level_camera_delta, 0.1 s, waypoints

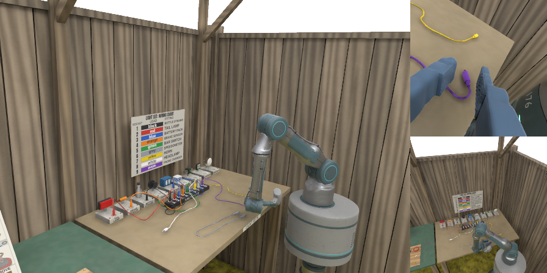R 326 726 1575, 25 34 91, 97 -13 -22, 34. Base. Camera 1619, 1 23 97, 100 -5 0

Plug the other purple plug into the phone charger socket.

R500502504499496500482 B500501500
